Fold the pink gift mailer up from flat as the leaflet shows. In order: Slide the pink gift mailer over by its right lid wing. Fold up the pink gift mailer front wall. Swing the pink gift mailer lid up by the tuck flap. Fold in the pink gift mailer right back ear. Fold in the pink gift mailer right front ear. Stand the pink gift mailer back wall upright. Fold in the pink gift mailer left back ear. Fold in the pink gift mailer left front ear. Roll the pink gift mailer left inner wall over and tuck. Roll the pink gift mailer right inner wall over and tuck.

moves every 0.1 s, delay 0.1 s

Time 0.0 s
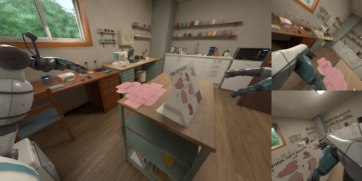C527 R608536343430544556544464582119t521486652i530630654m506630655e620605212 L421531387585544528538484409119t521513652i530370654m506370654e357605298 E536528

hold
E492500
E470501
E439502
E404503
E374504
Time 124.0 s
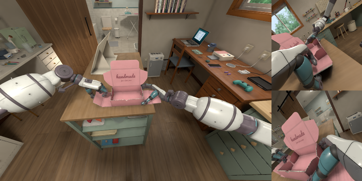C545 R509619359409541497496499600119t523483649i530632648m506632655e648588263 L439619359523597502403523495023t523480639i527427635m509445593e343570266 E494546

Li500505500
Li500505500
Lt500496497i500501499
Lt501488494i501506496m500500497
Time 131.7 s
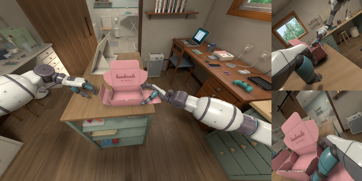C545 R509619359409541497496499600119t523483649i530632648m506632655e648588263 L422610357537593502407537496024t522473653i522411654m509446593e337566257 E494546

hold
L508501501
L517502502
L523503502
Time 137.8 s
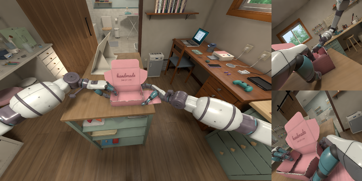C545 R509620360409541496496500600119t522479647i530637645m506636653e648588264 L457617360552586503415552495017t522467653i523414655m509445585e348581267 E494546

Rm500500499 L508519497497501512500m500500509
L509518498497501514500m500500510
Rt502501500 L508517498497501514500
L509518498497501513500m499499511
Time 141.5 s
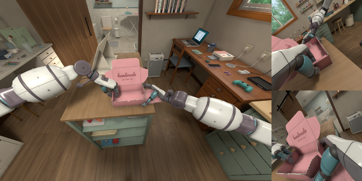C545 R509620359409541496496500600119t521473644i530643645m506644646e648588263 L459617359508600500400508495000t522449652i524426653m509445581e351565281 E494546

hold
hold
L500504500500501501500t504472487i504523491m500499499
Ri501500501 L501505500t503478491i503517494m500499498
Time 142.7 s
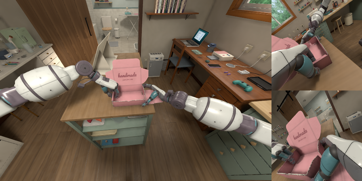C545 R509620359409541496496500600119t521473644i530644645m506644646e648589263 L459618359505600500400505496000t522451652i524424653m509444576e352565283 E494546

Lm500501504
Lm500501505
Lt500497499m500501506
Ri501499500 Li500499500
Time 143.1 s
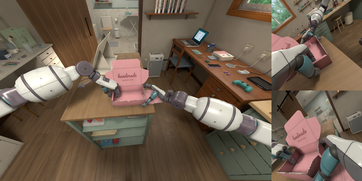C545 R509620359409541496496500600119t521473644i530642646m506644646e648589263 L459619359504600501400504496000t522451652i524424654m509444575e352566283 E494546

Lm499501507
Ri501500500
Rt500498498i500502498m500502498 Lt500498500m500500503
Rt499494497i500507495m500505496 L501510499t500510502i499490502m500501509
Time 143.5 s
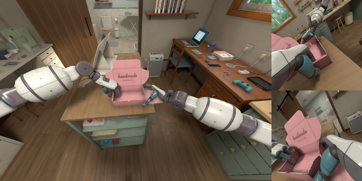C545 R509620359409541496496500600119t521473644i530642645m506644646e648589263 L459619359505600501400505496000t522451652i524423654m509444576e352566283 E494546

Rt500490495i500511491m500509493 L503505499497499501500t499533503i498473502m500501512
Rt500492495i500509494 L504500499t500547501i498462501
R501500501 L504497499499499500500t500541499i499469499e500495502
R507499501 L502497499m500500506
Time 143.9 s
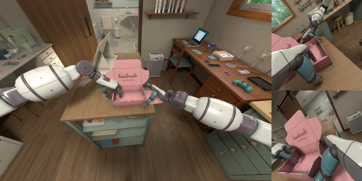C545 R509620359409541496496500600119t521463638i530653637m506652639e648588263 L461617358504600500400504494047t521487655i522392656m509446585e352565283 E494546

R514499502i499499500 Lt500509498m500500506
R523498503500499500500 L500500500499500500500m500499505
R530497504 L501500500m499499506
R535493505500499498500e519450502 L501498500m499499507
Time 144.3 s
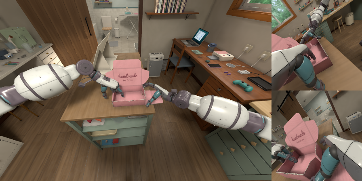C545 R516619360409541495495500600119t521463637i530652638m506653639e651582263 L461617358504600500400504494067t521502653i522382655m509446591e352564284 E494546

R534490505500499494500e517453499 L501496500500500501500
R530481503501499488500e514462494 L501494500500500502500
R527473503501499483500 L501492500500500502500m500500501
R527469502502500479500 L501491500499500502500m501500497
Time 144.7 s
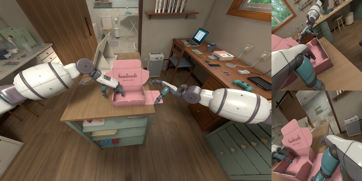C545 R529614361414551495494500600119t521463637i529652637m506653639e658564262 L461615358502600500400502494067t521502653i522382655m508445597e352563284 E494546

R525468502502500478500 L501492500500500502500
R518475502502500477500 L502495500502500502500m500500497
R509483502502500476500 L503499500504500502500
R503489501502500475500 L504501500504500501500
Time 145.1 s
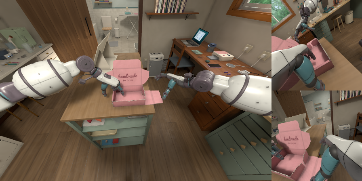C545 R539604362433574496494500600119t521463637i529652637m506653639e661554259 L462612358500600501400500494067t521502653i522382655m508445594e353561286 E494546

R501492501502500475500 L505501500505500501500
R500494501502500480500 L505500499505500501500
R499495500501500486500 L505500499505500502500
R500498500500500492500 L505500500505500502500
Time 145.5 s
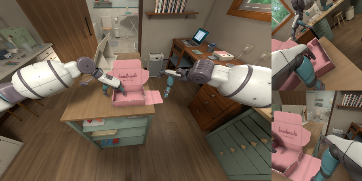C545 R541602362458591498494500600119t521463637i529652637m506653639e659554266 L464612358498600508400498494067t521502653i522382655m508445593e353561285 E494546

L505500499504500501500
R500501500500499499500 L503500499503500501500
hold
R499500500
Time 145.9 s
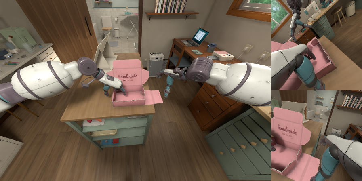C545 R541602362463593498494500600119t521463637i529652637m506653639e657555269 L465612358496599513400497494067t521502653i522382655m508445593e352561285 E494546

hold
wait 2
Ri500499501m500498500
Rt500505504i497495506m499482504
Rt503512509i495484512m500433496
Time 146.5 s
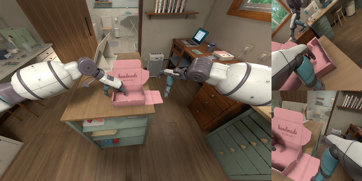C545 R541601362463593498494500600119t521463637i529652638m506653639e657555269 L465612358496599513400497494067t521502653i522382655m508445593e352561285 E494546

Rt496520513i493487511m501415475
Rt499519510i495481510m503426451
Rt502512506i497489505
Rt502505502
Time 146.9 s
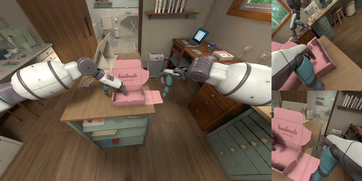C545 R541602362463593497494500600100t520481650i524637650m507567617e657555269 L465612358496599513400497494067t521502653i522382655m508445593e352561285 E494546

Rm501497493
hold
hold
hold
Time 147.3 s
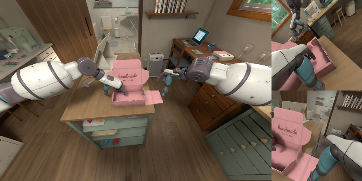C545 R541602362463593497494500600086t522486652i522630652m508554593e657555269 L465612358496599513400497494067t521502653i522382655m508445593e352561285 E494546

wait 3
R500502500503491500500t500507501i500491502e503495496 L508506498503499501500
R500505500507482500500t500511501i500487502 L514511495505499503500
R502506501508477500500t500513501i500485501 L514517495505500503500
R502506501508477500500t500511500i500488500 L509518498504500502500
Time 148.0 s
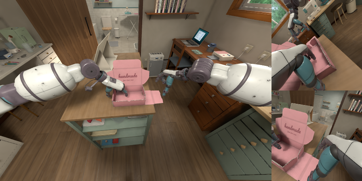C545 R541603362464593497478494597072t522494653i522619654m508554593e658554267 L468615357494598517400495493068t521502653i522382655m508445593e353562286 E494546

R501505501508477500500t500511500i500490500 L504518499e501505500
R500505500508476500500t500511500i500490498 L501515499
R500505500508476500500t500510499i500489493 L499512500
R500506500508476500500t500510493i500492491 L499513499
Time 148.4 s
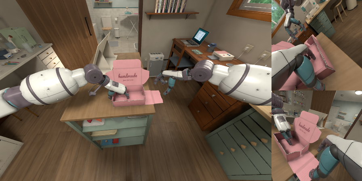C545 R541604362466594496447484584051t522508653i522605653m508554593e659553266 L470620357493598520400495493068t521502653i521382655m508445593e354563286 E494546

R500507501508477500500t501510487i500495492 L500513500
R501507503508477500500t500504493i501497493
R501507503507477500500i501498496e494508509
R501506502507476500500t500501497i500500499e493509511
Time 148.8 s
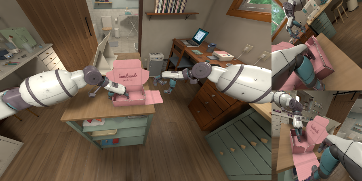C545 R541607362467595497424476560037t522518643i523596643m508554593e658556268 L470621357496598521400498493067t521502653i520383655m508445593e353565285 E494546

R500506502508476500500t500502496i500500499e491511513 Li503499500
R501507502508476499500t501502496 L499511501
R501506502507477499500
R501506502507477499500 Li504499500
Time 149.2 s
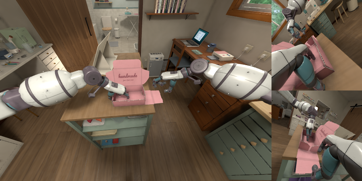C545 R542609362469595498409471528035t523520640i523596641m508554593e655560273 L470621357497598521400498493067t521502653i520383654m508445593e353565285 E494546

R500506501507476499500
R500506502507478499500 Li504499501
R500504502504486499500
hold
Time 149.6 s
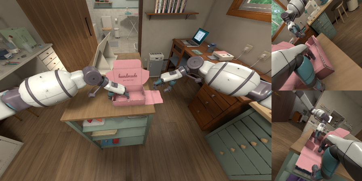C545 R542611362470595499405470496035t523520640i523596641m508554593e650565279 L470621357497598521400498493067t521502653i521382654m508445593e353565285 E494546

R501501501500499500500 Li504499501
hold
hold
hold
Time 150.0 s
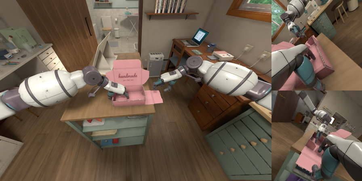C545 R542611362470595498405470494035t523520640i523596641m508554593e649566280 L470621357497598521400499492067t521502653i521383655m508445593e353565285 E494546

Li504499500
R500501502
R501502503
Li504499500
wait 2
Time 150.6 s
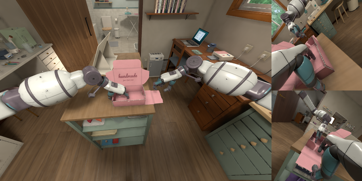C545 R542611363470595498405470494035t523520640i523596641m508554593e649566280 L470621357497598521400498492068t521502653i521382654m508445593e353565285 E494546

hold
R500507500
R500513499e500501499
R500516499e500501499
R500515500
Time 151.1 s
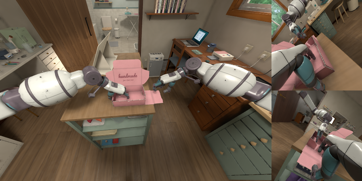C545 R542614362470596498405470494035t523520640i523596641m508554593e649567280 L470621357497598521400498492068t521502653i521382654m508445593e353565285 E494546

R501518500500501503500
R502520500499501506500
R503522501499500511500 Li504500501
R502522501499500514500
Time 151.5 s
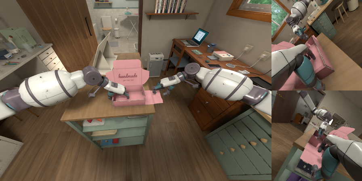C545 R542621362465594498406465495035t523520640i523596641m508554593e649569278 L470621357497598521400498492068t521502653i521382654m508445593e353565285 E494546

R499520501499500513500
R494514501499500509500
R487507500499500505500
R483502500e496503505
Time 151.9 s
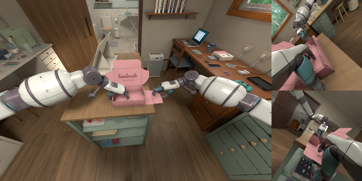C545 R540627362451587497413451495035t523520640i523596641m508554593e647577275 L470621357497598521400498492067t521502653i521383655m508445593e353565285 E494546

R483497500500500499500
R487492501501500497500
R491486500501500496500
R494480501501500494500
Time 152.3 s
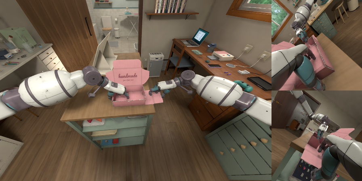C545 R534625361452588498412452495035t523520640i523596641m508554593e646577278 L470621357497598521400499492067t521502653i521382655m508445593e353565285 E494546

R496478501501500491500
R496477501501500488500 Li504499500
R494477501500500488500e499479513
R492478501500500491500e497482513
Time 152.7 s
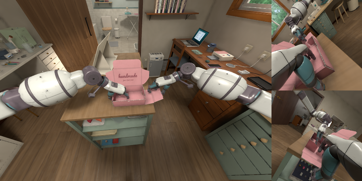C545 R532616361465594499407465495035t523519640i523596641m508554593e647571281 L470621357497598521400498492067t521502653i521382655m508445593e353565285 E494546

R486483500500500495500
R482489500
R478494499
R478498500
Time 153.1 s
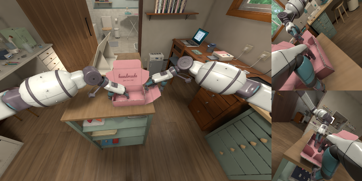C545 R527610361471596498405471495035t523519640i523596641m508554593e645567286 L470621358497598521400498492068t521502653i522382654m508445593e353565285 E494546

R487504500500500503500t500501500
R499509501499500507500
R510513502499500509500
R514513502499500509500 Li503500501
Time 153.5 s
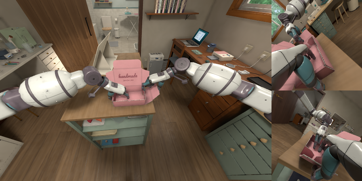C545 R523611361465594498406465495035t523519640i523596641m508554593e643570288 L470622357497598521400499492068t521502653i522382654m508445593e353565285 E494546

R511508502t499501499
R504504502500500502500
R500501502
hold
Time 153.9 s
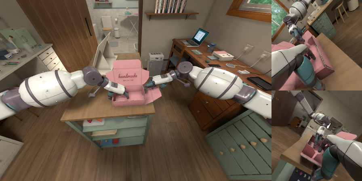C545 R526614361459591498409459495034t523520639i523596641m508554593e644573284 L470621357497598521400498492067t521502653i521382655m508445593e353565285 E494546

hold
hold
R502501501t501500500i501497494e501497501
R504501502i502495494e503495500
R506501503500500499500i501495495e503496499
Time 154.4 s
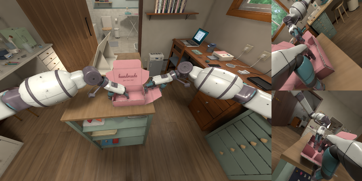C545 R526614361459591498409459495033t523520639i524594638m508554593e645572283 L470621357497598521400499492067t521502653i521382655m508445593e353565285 E494546

R506500503i501495499
R506501502i501495500
R506501502i501495500
R506501502500500499500i501495500
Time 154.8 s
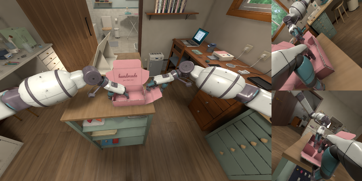C545 R528613361460592498408460495031t523520639i525588635m508554593e645571283 L470621357497598521400498492067t521502653i521382655m508445593e353565285 E494546

R506501502i500495500 Li503499499
R506501502i500495500
R506501502i500495500
R506500502500500499500i501495500
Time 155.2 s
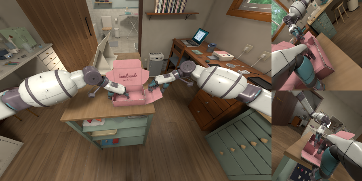C545 R531614361461592498408461495027t523520639i526582635m508554593e646570282 L470621357497598521400498492068t521502653i521382654m508445593e353565285 E494546

R506500502i501495500 Li504500501
R505500502i501495500
R505501502i500495500
R505501502499500499500i500495500 Li503500501
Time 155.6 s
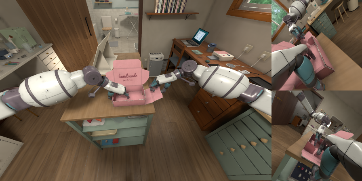C545 R533613362462592498408462495024t523520639i527576635m508554593e647570281 L470621357497598521400498492068t521502653i521382654m508445593e353565285 E494546

R505501502i500495500
R504501502i501495500 Li503500501
Ri501495500 L500511500i504500501
Ri501495500
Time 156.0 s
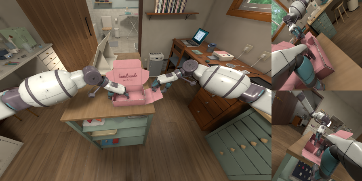C545 R535613362462593498407462495021t524520639i527570635m508554593e647569281 L470621357497598521400498492068t521502653i521382654m508445593e353565285 E494546

Rt500504497i500499499
Rt501512494i501494496m500500497 Li503500501
Rt501520491i502488492m500499496
Rt502522491i503483490
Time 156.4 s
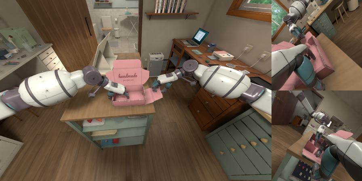C545 R535613362463593498407462495011t524528635i528565633m508554592e647569281 L470621357497598521400498492067t521502653i521382655m508445593e353565285 E494546

Rm500500496
Rt502518493i502484492m500500496
Rt502518492m500500496
Rt502519491m500500496
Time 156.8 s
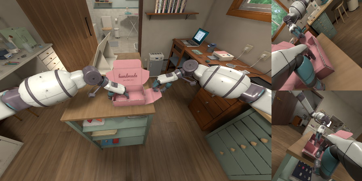C545 R535613362462593498408462495000t525537633i529559632m508554586e647569281 L470621357497598521400498492067t521502653i521382655m508445593e353565285 E494546

Ri503484489m500500496
Rm500500496
hold
Ri504484488m500501497
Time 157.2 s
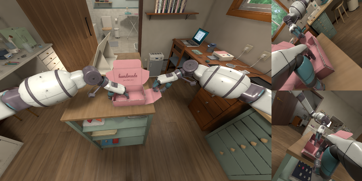C545 R535613362462592498408462495000t524538634i529559633m508554582e647570281 L470621357497598521400498492067t521502653i521382655m508445593e353565285 E494546

R500501502500500498500
R494496501501501492500
R487489501502501486500m500501499 Li504500500
R481483500502501484500e490482522
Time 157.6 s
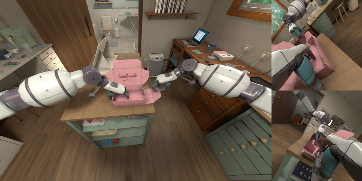C545 R533612362468595498405468495000t524538633i529559633m508555579e647569282 L470621357497598521400498492067t521502653i521383655m508445593e353565285 E494546

R478482500501500486500e487482525
R476483500500500488500
R475486499501500489500
R472488499501500487500
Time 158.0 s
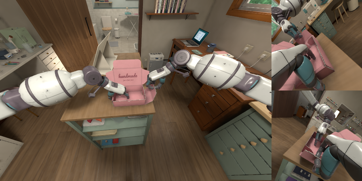C545 R525605361486599499401486495000t524539632i529558632m508556579e642562292 L470621357497598521400498492068t521502653i521382654m508445593e353565285 E494546

R470491499501500485500t502516492i504484487
R468495499501500483500 Li503499500
R467500499501500482500e463486537
R467504499501500482500e459486537
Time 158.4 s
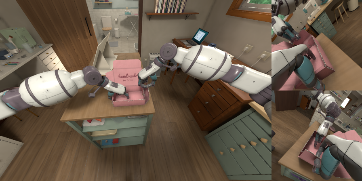C545 R514602361507600500400507495000t524539632i529558633m508556579e632558305 L470621357497598521400498492067t521502653i521382654m508445593e353565285 E494546

R470507499501500484500e460489532
R481508500501500490500e473494520
R492506501501499496500 Li504500501
hold
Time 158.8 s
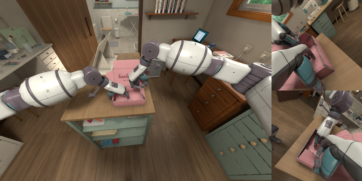C545 R506603360527596502404527496000t524539632i529558633m508556579e618553317 L470621357497598521400498492068t521502653i521382654m508445593e353565285 E494546

hold
hold
Rt501516493i504483486
Rt502513499i501492498
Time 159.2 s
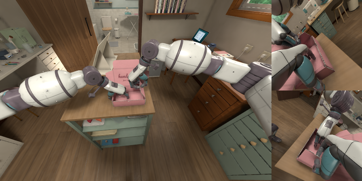C545 R506603361527596503404527496000t525539632i529558633m508556579e617553318 L470621357497598521400498492067t521502653i521383655m508445593e353565285 E494546

Rt500494513i497512516m500500502 Li504499501
Rt498471521i493548524m500500507
Rt498454518i493564517m500497510
Rt497457507i496551504m500498510
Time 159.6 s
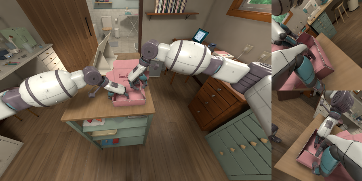C545 R505603360527596502404527496028t524523650i524587656m508555583e618553318 L470621357497598521400498492068t521502653i521382655m508445593e353565285 E494546

Rt498478500i499528496m500500507
Rt499486497i500511497m500501505
Rt500490497
Rm500500501
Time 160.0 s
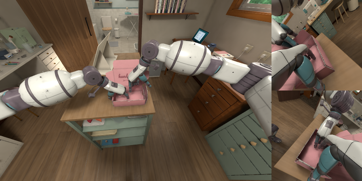C545 R505603360526597502404526495083t521487652i522627654m508554592e618553318 L470621357497598521400498492067t521502653i522382655m508445593e353565285 E494546

hold
hold
Rt500501500 Li503500499
R502499501499500501500t500504501i500498500
